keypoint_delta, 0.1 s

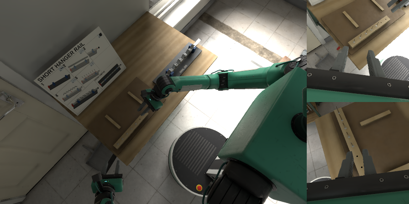R -60 896 276, -57 71 -41, -58 0 81, 20. L -174 808 12, -4 68 73, 100 0 5, 40. Base. Camera 1006, 0 94 35, 100 0 0

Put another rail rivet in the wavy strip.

R475519467499498500499498499 L500500500 B500500500
